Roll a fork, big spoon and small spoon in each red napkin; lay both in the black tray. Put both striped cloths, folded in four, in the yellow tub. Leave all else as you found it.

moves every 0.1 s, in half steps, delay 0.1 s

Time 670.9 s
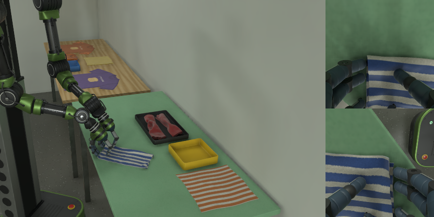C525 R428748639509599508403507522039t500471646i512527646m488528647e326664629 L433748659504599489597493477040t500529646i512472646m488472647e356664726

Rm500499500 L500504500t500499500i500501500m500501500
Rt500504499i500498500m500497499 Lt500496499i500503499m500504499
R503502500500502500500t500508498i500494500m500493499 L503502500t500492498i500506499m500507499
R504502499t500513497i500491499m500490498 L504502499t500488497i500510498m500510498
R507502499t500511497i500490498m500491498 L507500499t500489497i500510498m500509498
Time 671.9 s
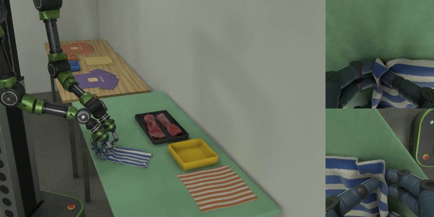C525 R430749638509599508403507523003t500491640i512512643m488511643e327664629 L435749658504599489597493477002t500509640i512489643m488490643e357664725

R504506499i500497500m500497500 L506504498
R506506500t500501501 L506502498t500500501i500501501
R506506500t500502500i500498500m500497500 L506500498t500499501i500501501
R506504500t500503500i500497500 L504500499t500498500i500502500m500502500
R506504500t500504499i500496500m500496500 L504502499t500496499i500504499m500504499
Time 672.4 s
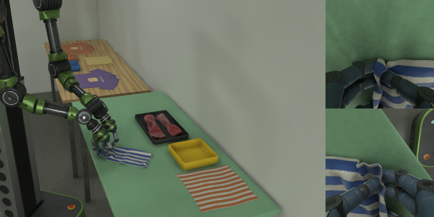C525 R431750638509599508403507523000t500494641i512509643m488508643e329664629 L436749658504599489597493477000t500507642i512491644m488492644e358663724

R507504499t500506498i500495499m500495499 L506502500t500494498i500506499m500506499
R506504498i500494499m500494498 L507502499t500494497i500506498
R506504498t500506498 L507504499t500493497i500507498m500506498
R503502497i500493499
R504502499t500507497m500494498 L506502500
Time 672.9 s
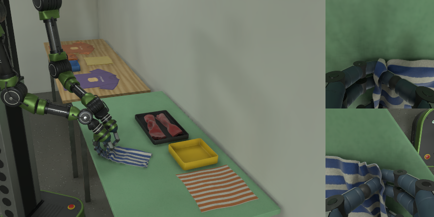C525 R433750638509599508403507523000t500495641i512508644m488507644e331664629 L437749657504599489597493477000t500506641i512493644m488494644e359663723

R504504499i500493498 Lt500493497i500507498
R504504499m500493498
L503504500m500506498
Ri500493498
R499502498t500508497
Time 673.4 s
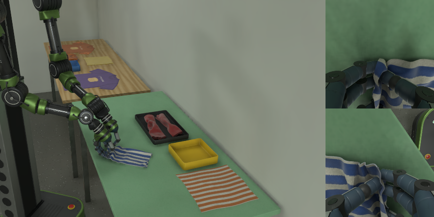C525 R433750638509599508403507523000t500495642i512507644m488506644e331663629 L438749657504599489597493477000t500506642i512493644m488494644e360663722

L498502501t500492497
Rm500493497
Ri500492497 Li500508498
Rt500508496 Lm500507497
Li500508497
Lt500491496i500508497
R499500498 L500500503
R500496500 L501496502
R502488499 L501490502
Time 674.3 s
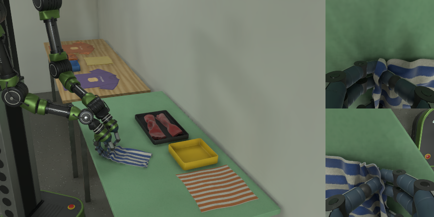C525 R433749638509599508403507523000t500495642i512507644m488507645e331663629 L438749657504599489597493477000t500505642i512493645m488494644e360663722

R502482499m500492497 L503482500
R503474500 L503474500
R503470500 L503468500i500509497
R503466500t500509496 L503466500
R504464499 L504464499
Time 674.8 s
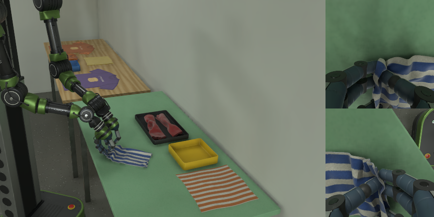C525 R434745638509599508403507523000t500495642i512507645m488506645e330664629 L439745657504599489597493477000t500505642i512493645m488494644e359663723

R504464499 L506464500m500508497
R506464498i500492497 L506464500
R504466499 L506466500
R504468499 L504470499i500509496
R503474500 L504472499t500490496
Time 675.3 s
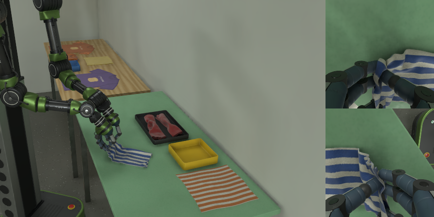C525 R436739637509599508403507523000t500495642i512507645m488506645e330664629 L440739657504599489597493477000t500506643i512493645m488495645e359663724

R503476500 L503476500
R503482500 L503482500
L500490500t500490495
R500494500 Lm500509496
hold
